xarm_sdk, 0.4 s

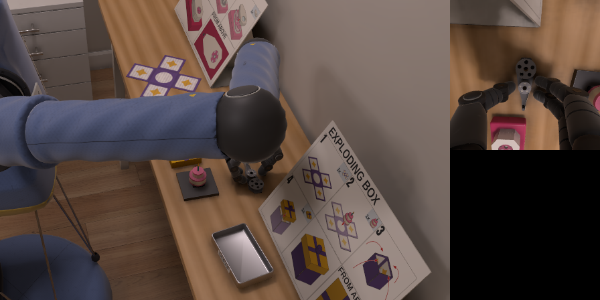R 657 -138 22, -1 -1 -100, -99 -10 1, 35, tips 0 -30 176, 15 28 178, -15 28 178. Base. Camera 289 -1235 1239, 18 68 -71, 98 -20 6
arm.set_servo_cartesian([657.4, -138.3, 22.2, 179.7, -0.3, -84.3])
arm.set_gripper_position(197)
arm.move_thumb(0.0, -29.6, 176.4)
arm.move_index(15.2, 28.1, 178.2)
arm.move_middle(-15.2, 28.1, 178.1)
base.move(0.0, 0.0, 0.0)

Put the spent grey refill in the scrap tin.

arm.set_servo_cartesian([657.5, -138.4, 20.9, 179.7, -0.4, -84.3])
arm.set_gripper_position(142)
arm.move_thumb(0.0, -24.4, 176.4)
arm.move_index(15.2, 23.1, 178.2)
arm.move_middle(-15.2, 23.1, 178.1)
base.move(0.0, 0.1, 0.0)
